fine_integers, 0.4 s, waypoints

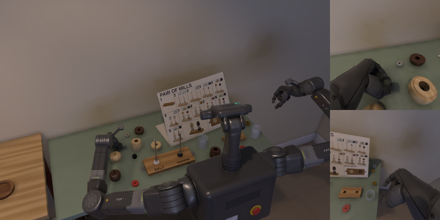R 370 -471 242, 12 37 -92, 95 -30 0, 16, tips 15 25 124, 15 69 125, 6 44 74, -10 40 66, -21 39 59. L 618 299 17, 9 -47 -88, -98 -20 0, 17, tips 15 -23 124, 15 -67 125, 6 -44 73, -10 -40 65, -21 -39 59. Base. Camera -531 452 1164, 73 -27 -63, -36 -93 -2
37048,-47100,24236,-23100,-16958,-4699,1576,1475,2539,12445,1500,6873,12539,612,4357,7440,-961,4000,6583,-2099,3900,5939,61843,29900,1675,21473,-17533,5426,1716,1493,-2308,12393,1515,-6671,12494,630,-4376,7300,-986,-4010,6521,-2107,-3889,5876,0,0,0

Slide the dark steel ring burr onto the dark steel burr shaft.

37027,-47104,24246,-23098,-16958,-4705,1550,1462,2552,12445,1483,6832,12531,604,4375,7469,-967,3994,6568,-2113,3909,5873,61803,29968,2302,21472,-17531,5427,141,1589,-3390,12136,1629,-5659,12224,634,-4377,6869,-982,-4004,6088,-1996,-3892,5447,-5,-10,1
